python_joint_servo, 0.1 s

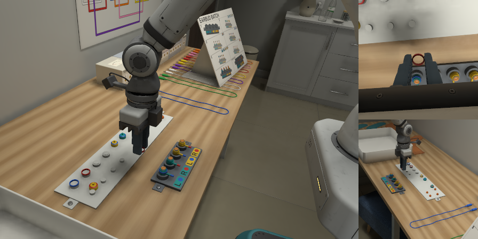R joints -14 40 105 0 35 19, 576 127 68, 0 0 -100, -9 -100 0, 19. Torso joints 439. Base. Camera 375 597 464, 20 -83 -52, -95 -29 10
arm.servo_j([-0.242, 0.697, 1.829, -0.001, 0.612, 0.329])
arm.gripper.move(0.019)
torso.move(0.439)
base.move(0.000, 0.000, 0.000)

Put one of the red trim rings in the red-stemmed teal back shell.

arm.servo_j([-0.227, 0.622, 1.994, -0.002, 0.528, 0.315])
arm.gripper.move(0.015)
